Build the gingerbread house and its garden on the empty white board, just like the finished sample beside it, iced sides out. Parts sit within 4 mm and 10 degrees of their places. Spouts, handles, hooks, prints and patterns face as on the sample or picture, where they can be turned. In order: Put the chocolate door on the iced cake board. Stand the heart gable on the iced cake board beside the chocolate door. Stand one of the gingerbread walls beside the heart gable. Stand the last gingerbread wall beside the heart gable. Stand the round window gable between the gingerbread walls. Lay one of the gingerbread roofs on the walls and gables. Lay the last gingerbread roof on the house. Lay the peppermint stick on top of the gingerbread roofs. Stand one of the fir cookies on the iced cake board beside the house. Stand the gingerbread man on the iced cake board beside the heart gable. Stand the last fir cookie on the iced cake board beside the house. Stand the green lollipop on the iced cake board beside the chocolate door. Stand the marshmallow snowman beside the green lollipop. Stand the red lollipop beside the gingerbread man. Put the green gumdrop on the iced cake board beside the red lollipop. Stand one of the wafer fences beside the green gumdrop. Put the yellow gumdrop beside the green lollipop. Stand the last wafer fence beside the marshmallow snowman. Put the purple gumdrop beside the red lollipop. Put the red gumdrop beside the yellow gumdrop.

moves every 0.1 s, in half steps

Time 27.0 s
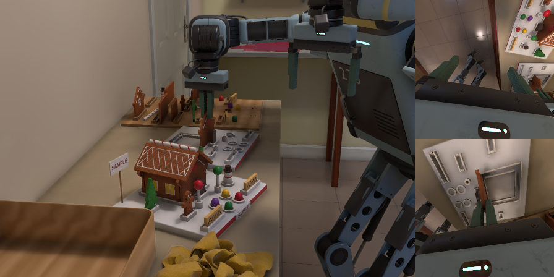C519 R500599574500600499405501532007e513551651 L556559491499600500415499552110e618519446

R500500500500500500509
hold
hold
hold
R500490500
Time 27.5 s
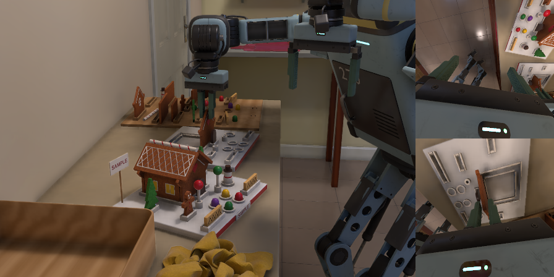C519 R500599574500600499405501532016e513551651 L556559491499600500415499552110e618519446

R500474500
R498460501
R497454505
R492464523500498500500
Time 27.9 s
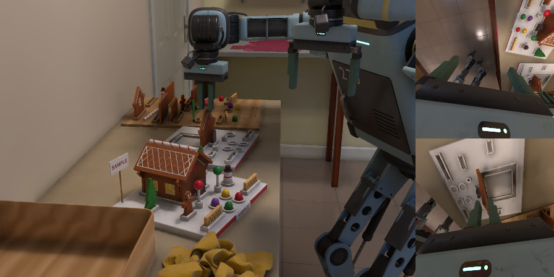C519 R499592575500600499405501532016e513547651 L556559491499600500415499552110e618519446

R479484552500496500500
R469500580499494498504
R460508599499490498500
R455510611500488500500
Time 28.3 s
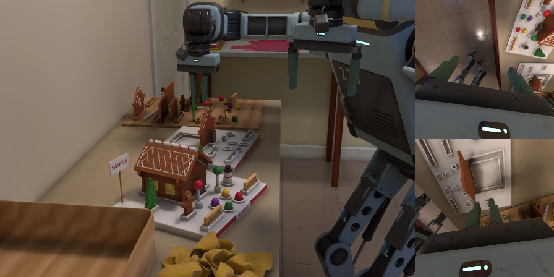C519 R493590590501600499404501528020e515547664 L556559491499600500415499552110e618519446

R453510613500488500500e531498587
R453508613500486500500
R453508613500486500500
R453510613500488500500
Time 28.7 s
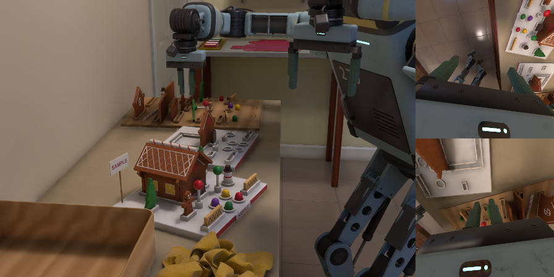C519 R483592614500600498402501518020e522548681 L556559491499600500415499552110e618519446

R453510613500488500500
R457510606500488500500
R463512590501492502500
R472516564501496502500
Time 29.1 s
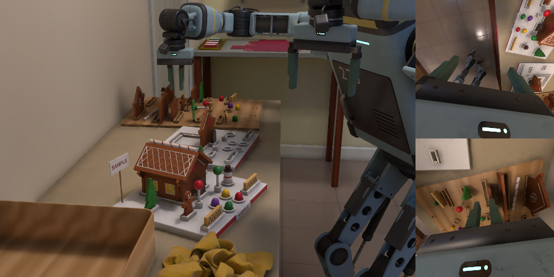C519 R473595636500600498401500510020e529548691 L556559491499600500415499552110e618519446

R486522537
R494518516500498500500
hold
hold
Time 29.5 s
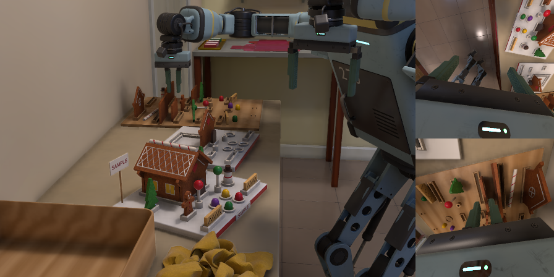C519 R471598642500600498400500509020e530549693 L556559491499600500415499552110e618519446

R500500500
hold
R500506500
R500518500
R500530500502500499500
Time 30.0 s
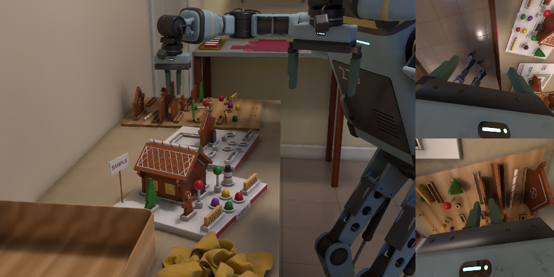C519 R471600642500600498400500509020e530550693 L556559491499600500415499552110e618519446

R500542500
R499546498
R500542500501502502500e500506500
R500532500
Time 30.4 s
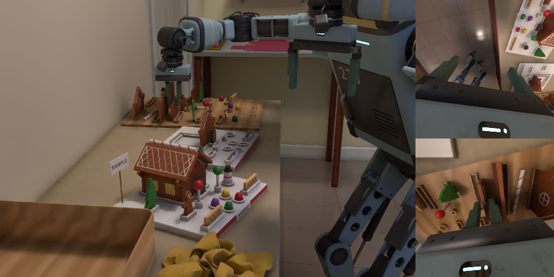C519 R471609642500600499400500510020e530552693 L556559491499600500415499552110e618519446

R500520500
R500514500
hold
hold
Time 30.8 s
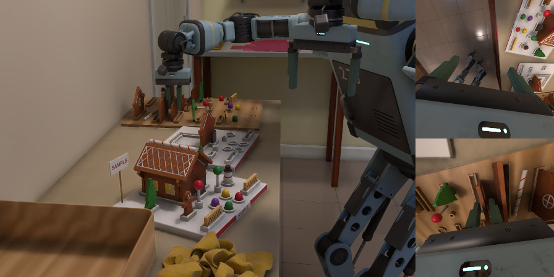C519 R471612642499600499400499510020e530553693 L556559491499600500415499552110e618519446

R500500500500500500488
hold
hold
hold
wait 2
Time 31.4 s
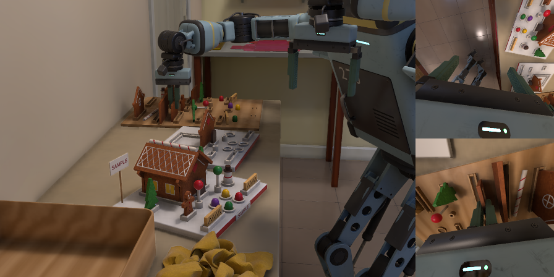C519 R471612642499600499400499510007e530553693 L556559491499600500415499552110e618519446

R500484500
R501468496500498500500
R503462480500494500500
R507466459500486500500
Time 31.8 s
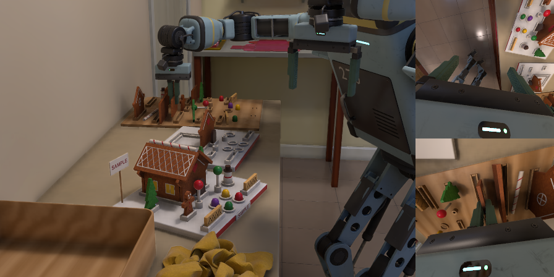C519 R471607640499600499400499508007e530552692 L556559491499600500415499552110e618519446

R511468428500472500500
R514466404500458500500
R517466391499448498500
R518464389499440498500
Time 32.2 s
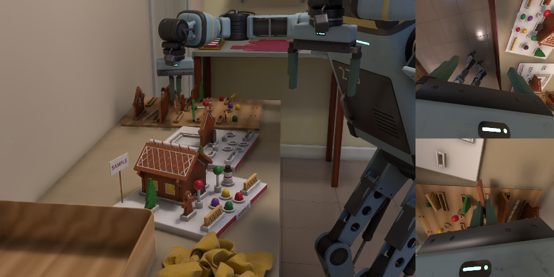C519 R474600621500600499402500480007e523550683 L556559491499600500415499552110e618519446

R518464387500434500500
R518466387500430500500e466480418
R518464387500430500500e469476413
R518464387500432500500e474478410
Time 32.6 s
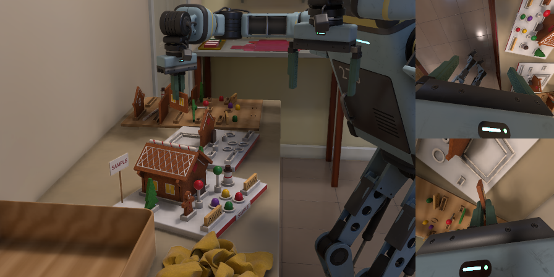C519 R478592597500600499424499434007e516546665 L556559491499600500415499552110e618518446

R518468387500436500500
R517466391498442501500
R514478404498456501500
R511490422500468500500
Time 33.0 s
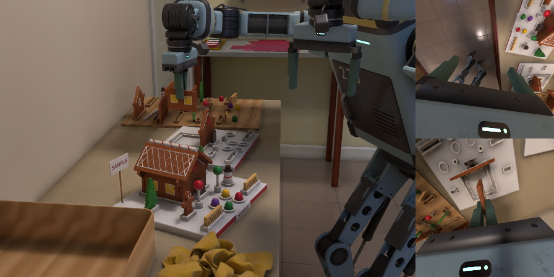C519 R482586574501600499458499409007e512543646 L556559491499600500415499552110e618518446

R507516450500478500500
R504540476498486501500
R502558493
R502562499
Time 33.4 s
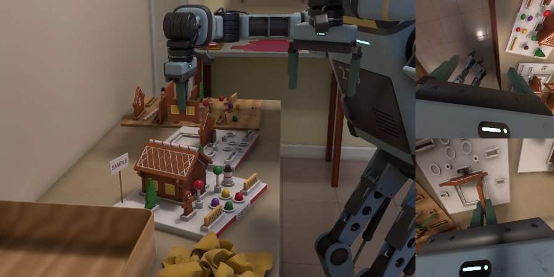C519 R484592567501600498469499405007e512546640 L556559491499600500415499552110e618519446

R500562500
R500558500
R500546500
R501532502
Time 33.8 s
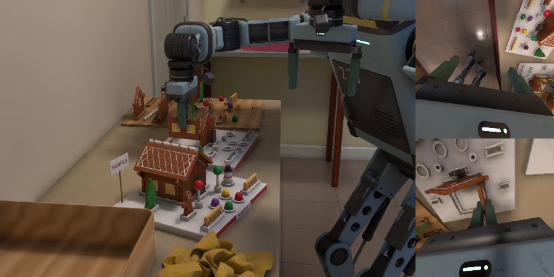C519 R484605567501600498469498405007e513552640 L556559491499600500415499552110e618519446

R500516500
hold
hold
hold
R502502499502500501500
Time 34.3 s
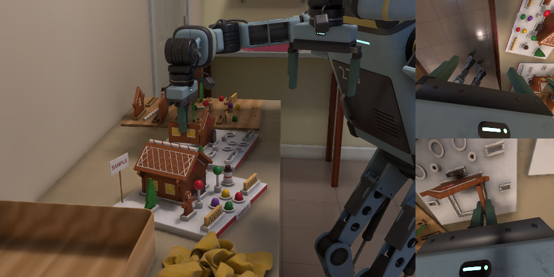C519 R484607567501600498468498405007e513553640 L556559491499600500415499552110e618518446

R502506499
R502510499
R500512500
R500512500
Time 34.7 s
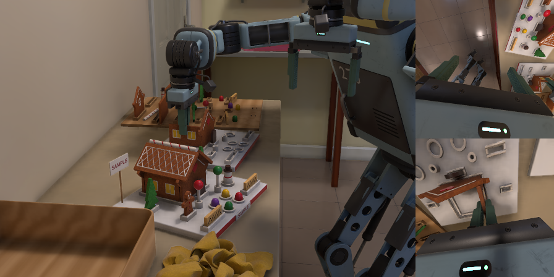C519 R484608567500600499468499405007e513554640 L556559491499600500415499552110e618519446

R500510500
R500508500
R500508500
hold
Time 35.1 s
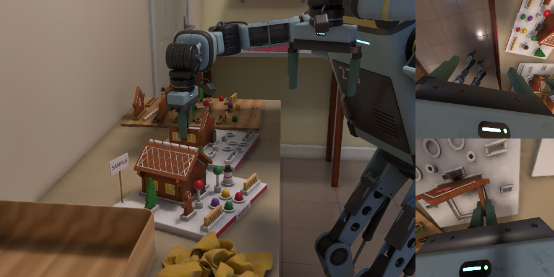C519 R484610567500600499468499405007e513555640 L556559491499600500415499552110e618519446

hold
hold
R500500500500500500509
hold
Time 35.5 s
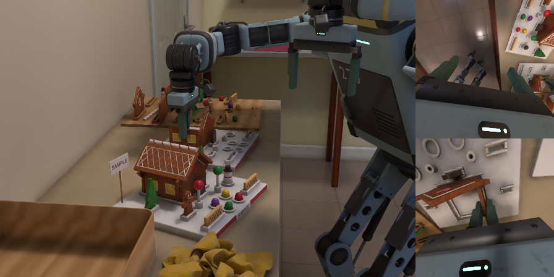C519 R484611567500600499468499405016e513555640 L556559491499600500415499552110e618519446

hold
hold
R500490500
R500474500
R501462502500502500500
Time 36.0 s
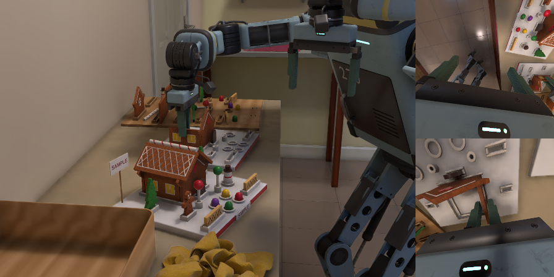C519 R484608567500600499468499405016e513554640 L556559491499600500415499552110e618519446

R502456506500504500500
R500462523500516500500
R502478549500534500500
R500490573500556500500
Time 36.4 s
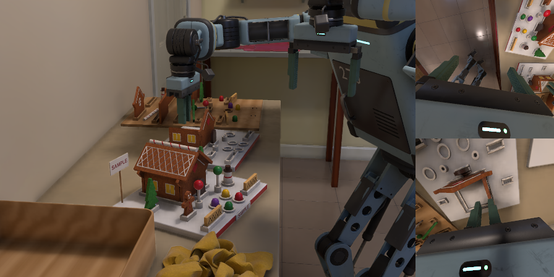C519 R484601572500600499456499410016e513551645 L556559491499600500415499552110e618519446

R502494587499572498500
R502494587499580498500
R503496582502584499500
R503496576502586499500e517494566
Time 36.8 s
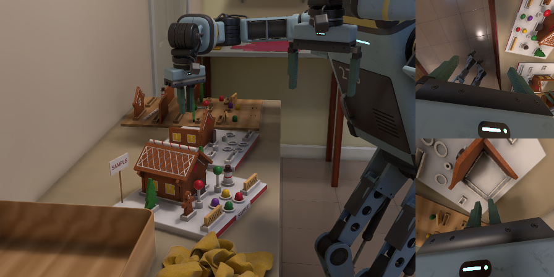C519 R484599591500600499415500448016e515551662 L556559491499600500415499552110e618519446

R501496570500586500500
R500496566500584500500
R502498566499584498500
R502496564500584500500
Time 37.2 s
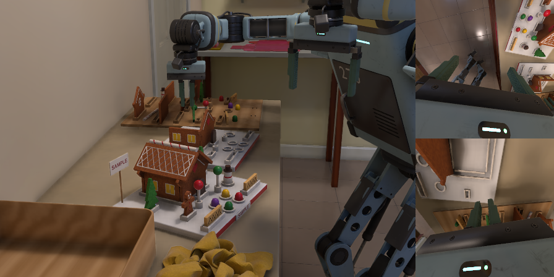C519 R485599605501600499400501508016e519551675 L556559491499600500415499552110e618518446

R501496562502584499500
R500496560502584499500
R500496560500586500500
R502496560500586500500e528492546
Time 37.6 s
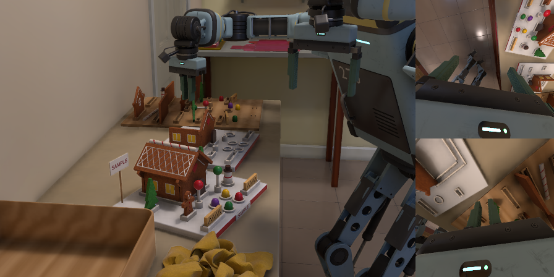C519 R485598618500600499424501565016e525551685 L556559491499600500415499552110e618518446

R502496560500584500500
R500496560500584500500
R500496560500584500500
R500496560502584499500
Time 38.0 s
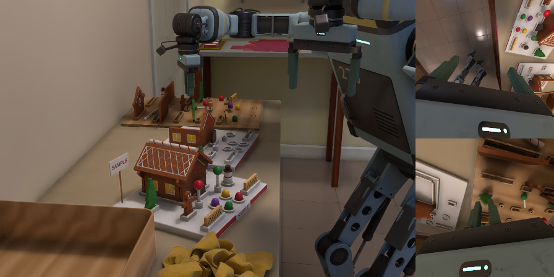C519 R485597631500600498477502597016e531550694 L556559491499600500415499552110e618518446

R500498560502584499500
R501498562500586500500
R501496562500586500500
R502496564500584500500
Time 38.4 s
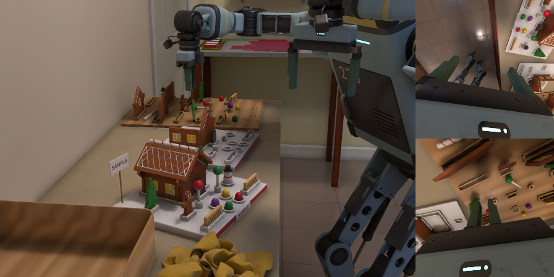C519 R485596645500600499539501592016e538549702 L556559491499600500415499552110e618518446

R502496566502584499500
R501494570502584499500
R502494574500584500500
R502496579500584500500
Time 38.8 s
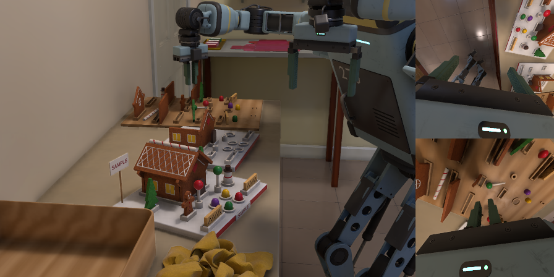C519 R485595660500600499586501551016e546548708 L556559491499600500415499552110e618518446

R501496583500584500500
R501498583500576500500
R502500580502564499500
R502508564502546499500
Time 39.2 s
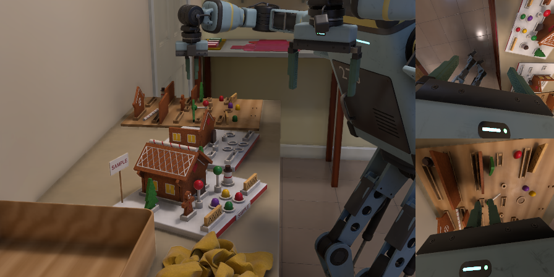C519 R485595677500600499600500498016e554547714 L556559491499600500415499552110e618518446

R500516537500526500500
R501516516500512500500
hold
R501502502
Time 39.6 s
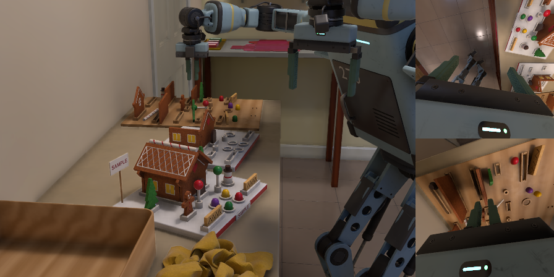C519 R485597683500600499599500485016e556547715 L556559491499600500415499552110e618518446

hold
hold
R499512498
R499524498
R499538498500498500500
